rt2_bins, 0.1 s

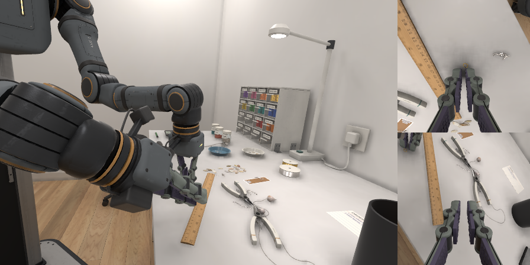R 670 66 95, 26 78 -57, 87 8 49, 10. L 558 225 19, -2 17 -99, -100 -10 0, 6. Camera 822 -195 272, -48 85 -22, 86 51 7

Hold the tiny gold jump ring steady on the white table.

0 128 128 128 128 128 128 231 128 128 130 128 128 133 218
